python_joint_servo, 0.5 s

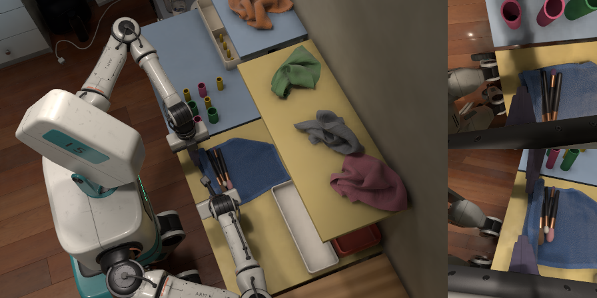R joints 82 36 -102 123 78 -49 -5, 325 16 41, -3 50 -86, 100 6 0, 0. L joints 101 54 -119 133 -99 63 -8, 318 171 35, 1 -14 -99, 100 5 0, 0. Torso joints 302. Base. Camera 267 -600 1515, 9 46 -88, 93 -35 -9
right.servo_j([1.431, 0.624, -1.789, 2.145, 1.357, -0.859, -0.090])
right.gripper.move(0.000)
left.servo_j([1.755, 0.938, -2.078, 2.327, -1.721, 1.100, -0.138])
left.gripper.move(0.000)
torso.move(0.302)
base.move(0.000, 0.000, 0.000)

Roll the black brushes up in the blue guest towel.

right.servo_j([1.389, 0.392, -1.723, 1.725, 1.600, -0.895, -0.454])
left.servo_j([1.735, 0.878, -2.048, 2.238, -1.692, 1.096, -0.094])
